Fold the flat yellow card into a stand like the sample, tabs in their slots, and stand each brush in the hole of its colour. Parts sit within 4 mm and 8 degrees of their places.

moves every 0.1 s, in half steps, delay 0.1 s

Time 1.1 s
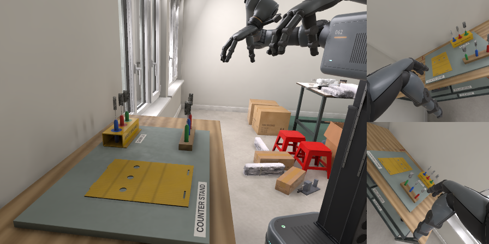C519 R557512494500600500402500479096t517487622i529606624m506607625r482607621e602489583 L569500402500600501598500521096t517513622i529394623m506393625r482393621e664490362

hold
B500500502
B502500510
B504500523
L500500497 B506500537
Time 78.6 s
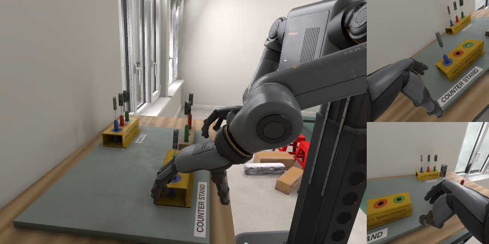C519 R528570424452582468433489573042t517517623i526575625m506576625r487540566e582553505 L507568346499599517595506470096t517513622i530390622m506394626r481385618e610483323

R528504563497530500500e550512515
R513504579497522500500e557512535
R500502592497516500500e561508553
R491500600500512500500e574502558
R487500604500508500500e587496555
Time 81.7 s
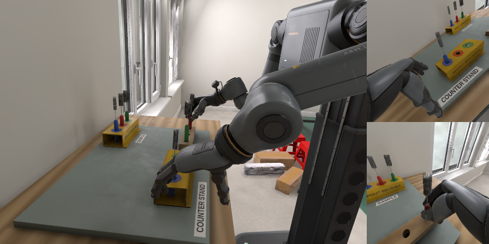C519 R511573485445581478453491588011t517531624i524557625m506559625r487540566e607549539 L507568346499599517595506470096t517513622i530390622m506394626r481385618e610483323

Rt501511497i500496498m500496498r500500498
Rt502519494i500494497m500494496r500500497
Rt502520494i499492497m500492496
Ri499491497m500491496r500500497
Rr500500497
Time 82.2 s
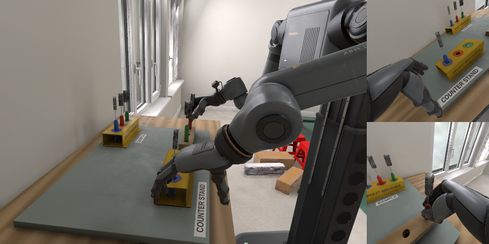C519 R511573485445581479453491588007t517533623i524555624m506558624r487540564e607549539 L507568346499599517595506470096t517513622i530390622m506394626r481385618e610483323

hold
R500498500r500500497
R500488500e494498505
R500476500e491498505
R500462500r500501498e492500499
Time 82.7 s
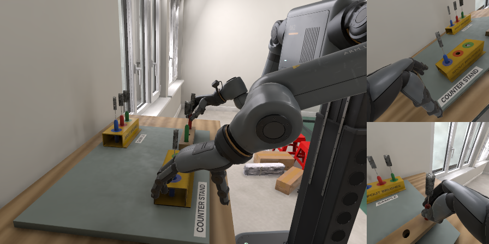C519 R511572485445581478453491588007t517533623i524555625m506558624r487540560e606549540 L507568346499599517595506470096t517513622i530390622m506394626r481385618e610483323

R503452500e492502497
R514464498
R529482494r500501499
R549488487
R562484480500498500500
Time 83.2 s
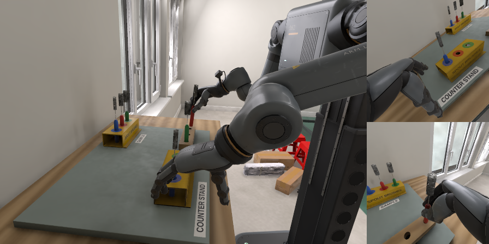C519 R514563484445581478453491588007t517533623i524555625m506558625r487542558e607549539 L507568346499599517595506470096t517513622i530390622m506394626r481385618e610483323

R555482460500490500500e515502495
R538484440502484499500e491508484
R514486419502478499500e468516466
R497488405503474497500e455520454
R490490400503472497500e448518449
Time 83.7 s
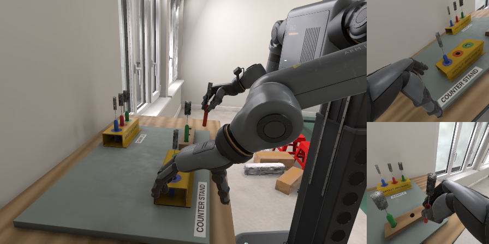C519 R526559471448581473444491582007t517533623i524555625m506558625r487542557e608551536 L507567346499599517595506470096t517513622i530390622m506394626r481385618e610483323

R487488400502470499500e447514448
R480490401502468499500e446510449
R472492403502468499500e444504451
R463496408503468497500e441498453
R456498409503466497500e440494454
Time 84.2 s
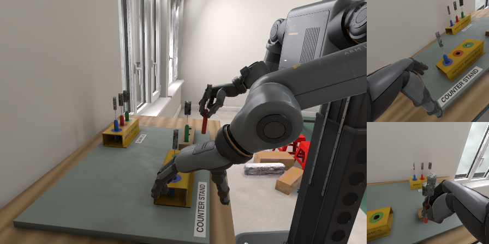C519 R521556443458583463423490563007t517533623i524555625m506558625r487542557e593554521 L507568346499599517595506470096t517513622i530390622m506394626r481385618e610483323

R450498408500466497500e439490457
R450498408500466497500e423478466
R450498408502466499500e414468471
R450498411502466499500e413458472
R455500420502472499500e412450478
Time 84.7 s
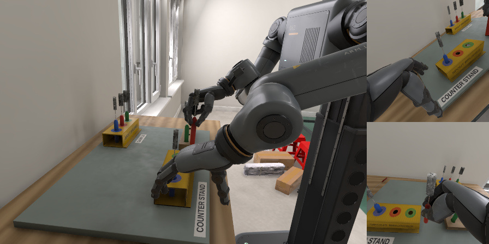C519 R509556417474585454407490536007t517533623i524555625m506558625r487542557e573549510 L507568346499599517595506470096t517513622i530390622m506394626r481385618e610483323

R460502432502478499500e421448481
R468506448502484499500e449464481
R477508464499492498500e477482480
R487508479e491492487
R494504490
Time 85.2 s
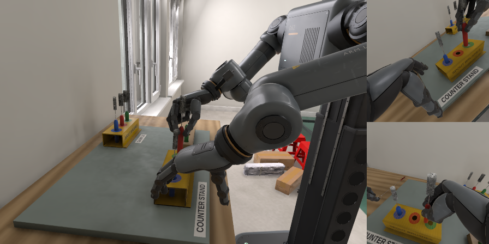C519 R499558400484586452402491518007t517533623i524555625m506558625r487542557e557539503 L507568346499599517595506470096t517513622i530390622m506394626r481385618e610483323

R496502495
hold
hold
hold
R500500494
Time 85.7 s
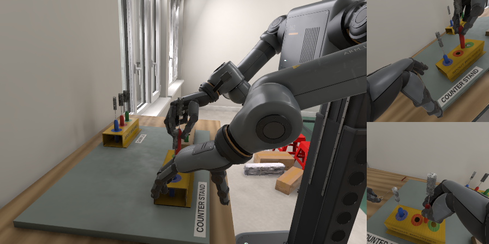C519 R498558398484586451402491518007t517533623i524555625m506558625r487542557e556539502 L507568346499599517595506470096t517513622i530390622m506394626r481385618e610483323

R500500484
R498500473
R497502469497500500500
R498502473
R497500481
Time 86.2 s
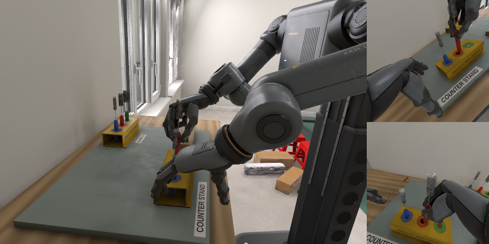C519 R498559392484585451402492518007t517533623i524555625m506558625r487542557e556538497 L507568346499599517595506470096t517513622i530390622m506394626r481385618e610483323

R498504491
R500508497
R500510500
R500510500
R500508500
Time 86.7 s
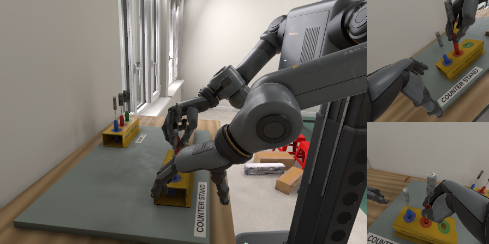C519 R497561390484585450402492518007t517533623i524555625m506558625r487542557e556537495 L507568346499599517595506470096t517513622i530390622m506394626r481385618e610483323

hold
hold
hold
R500514503
R498532501
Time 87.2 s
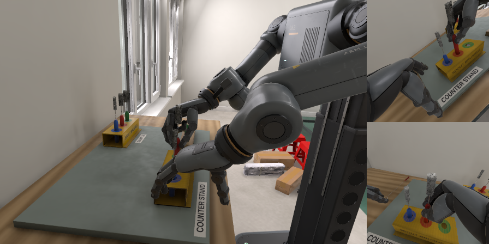C519 R498562390484585450402492518007t517533623i524555625m506558625r487542557e556538495 L507568346499599517595506470096t517513622i530390622m506394626r481385618e610483323

R498544501e505504503
R500546500e505504503
R498536501e504506502
R500522500e503504500
R502512499
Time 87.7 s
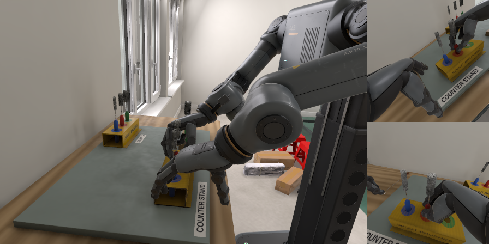C519 R497572390484585450402492518007t517533623i524555625m506558625r487542557e558539495 L507568346499599517595506470096t517513622i530390622m506394626r481385618e610483323

R500506500
hold
hold
R499500498500500500500
R500500500
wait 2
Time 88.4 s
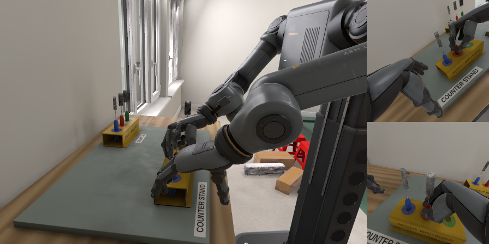C519 R497573390484585450402491518007t517533623i524555625m506558625r487542557e558539495 L507568346499599517595506470096t517513622i530390622m506394626r481385618e610483323

Rt501514496i499492497m500491496r500501499
R500504500t500506499i500497499m500496499
Rt500499500i500501500m500501500r500499500
R500506503r500499501
Rt500499500i500502500m500502500
Rt500498500i500502500m500502500
Rt500496500i501505500m500505500
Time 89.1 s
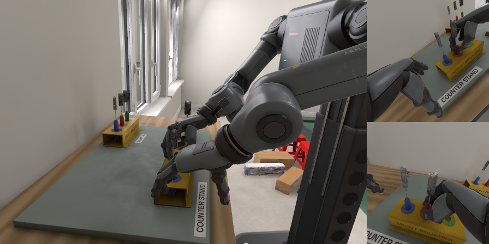C519 R497573390484585450402492518011t517531624i524556625m506560625r487542557e558540495 L507568346499599517595506470096t517513622i530390622m506394626r481385618e610483323

R502498499t500490500i501513500m500510500r500499504
Rt500486500i502517500m500514500r500499505
Rt500490500i501514500r500499505
Ri501508500r500499505
Rr500499504
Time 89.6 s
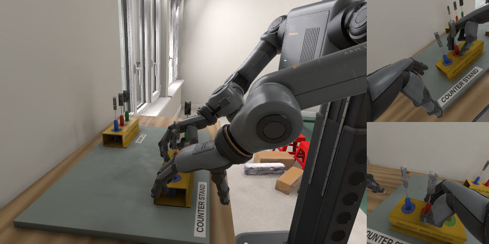C519 R497573390484585450402492518038t517519624i526573625m506574625r487541562e558540495 L507568346499599517595506470096t517513622i530390622m506394626r481385618e610483323

Rr500500503
Rr500500502
hold
R500498503
R501496507
R505494515
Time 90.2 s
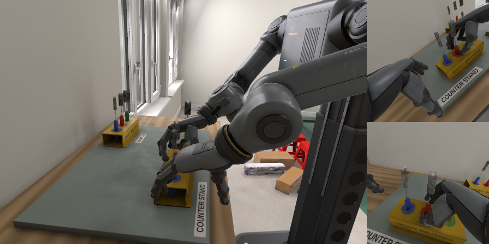C519 R497573391484585450402491518042t517517624i526576625m506576625r487540567e558540495 L507568346499599517595506470096t517513622i530390622m506394626r481385618e610483323

R508490525
R514484538499502498500
R521482548500504500500
R530484556500510500500e516514547
R540490561500518500500e527518543
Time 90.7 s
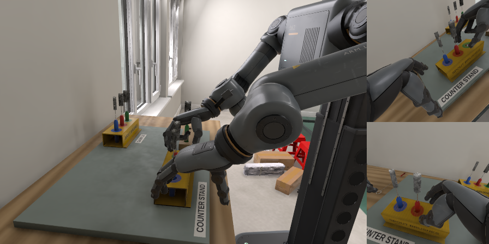C519 R501569400482585450402492520042t517517624i526576625m506576625r487540567e560542503 L507568346499599517595506470096t517513622i530390622m506394626r481385618e610483323

R549496560498526501500e540524534
R557502559497532503500e548528525
R559506560498534501500e551526519
R561508558498536501500e551524514
R558506558498536501500
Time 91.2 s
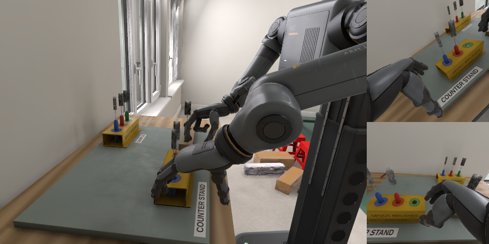C519 R515569417469584455411491546042t517517624i526576625m506576625r487540567e571548512 L507568346499599517595506470096t517513622i530390622m506394626r481385618e610483323

R557506559498536501500
R547506560497536503500
R534506561497536503500
R520504562498536501500e548514503
R505502564498536501500e563516496
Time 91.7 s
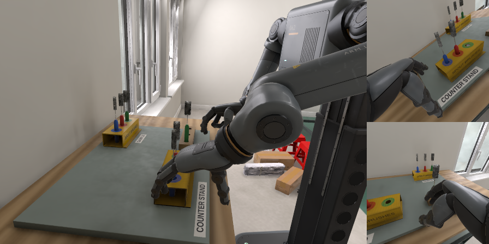C519 R527570434453582466431491572042t517517624i526576625m506576625r487540567e585553516 L507568346499599517595506470096t517513622i530390622m506394626r481385618e610483323

R491502560498532501500e570514490
R482504558498528501500e563510488
R466506553500520503500e536504496
R454508545501512502500e504500507
R457508532500506500500
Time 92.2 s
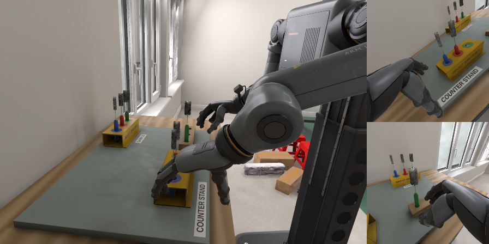C519 R522571450445581478451491587042t517517624i526576625m506576625r487540567e600556515 L507568346499599517595506470096t517513622i530390622m506394626r481385618e610483323

R467506520
R484502509
R497500503
hold
hold
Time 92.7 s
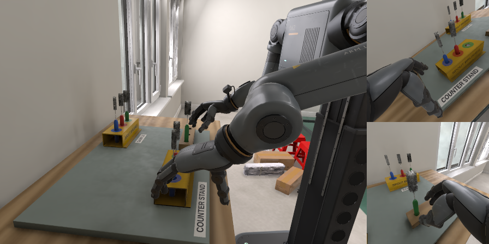C519 R516572454445581478453492588042t517517624i526576625m506576625r487540567e598556516 L507568346499599517595506470096t517513622i530390622m506394626r481385618e610483323

R485502495t500502500i500498500m500498500
R472504489t500506500i499494500m500495500
R466504485m500495500
R466504485t500505500i499494500m500495500
R475502490t500505500i499494500m500495500
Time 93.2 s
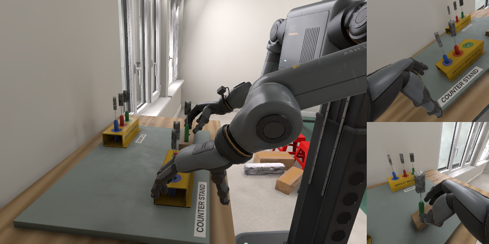C519 R510573451445581478453491588032t517522624i526570625m506571625r487540567e595556513 L507568346499599517595506470096t517513622i530390622m506394626r481385618e610483323

R485502495t500504500i499494500m500495500
R493500498t500505500i499494500m500494500
Rt500505500i499494500m500494500
Rt500505500i499494500m500494500
Rt500505500i499494500m500494500
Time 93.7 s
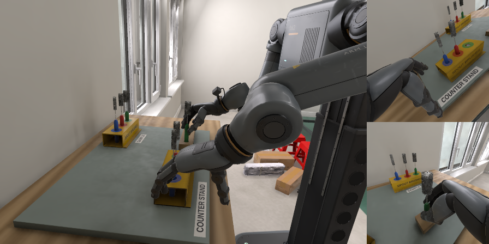C519 R507573450445581478453492588017t517529624i525562625m506563625r487540567e592556511 L507568346499599517595506470096t517513622i530390622m506394626r481385618e610483323

Rt500505500i499493500m500494500
Rt500503500m500494500
Rt500502499i500497499m500499499
Rt501510497i500495498m500497498r500500499
Rt502517494i499492496m500495496r500500497
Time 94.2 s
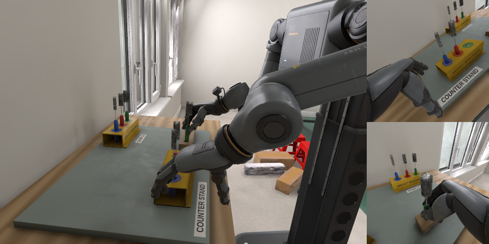C519 R507573450445581478453491588011t517530624i524557626m506558625r487540567e592555511 L507568346499599517595506470096t517513622i530390622m506394626r481385618e610483323

Rt502521493i499490496m500492496
Rr500500497
Rr500500497
Rr500500497
Rt502518494r500500497
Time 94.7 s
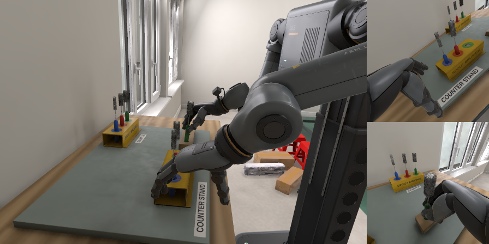C519 R507573450445581478453491588007t517533623i524556625m506558624r487540562e592556511 L507568346499599517595506470096t517513622i530390622m506394626r481385618e610483323

R500498500
R500488500r500501497
R500476500e490498501
R500462500
R499452498r500501498
R499460490
